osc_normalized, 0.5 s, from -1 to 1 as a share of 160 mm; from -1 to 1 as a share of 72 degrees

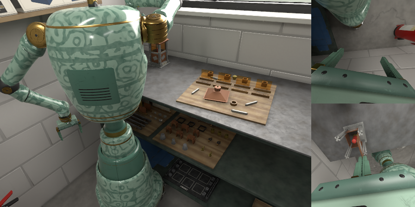R 472 -78 1135, -14 11 -98, -61 -80 0, 1. L 131 324 646, 1 1 -100, -56 83 0, 110. Base. Camera -871 -263 1497, 84 4 -54, 1 -100 -6

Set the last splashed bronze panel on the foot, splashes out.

[-0.066, 0.020, -0.083, 0.000, 0.000, 0.000, 1.00, 0.000, 0.000, 0.000, 0.000, 0.000, 0.000, -1.00, 0.000, 0.000, 0.000]
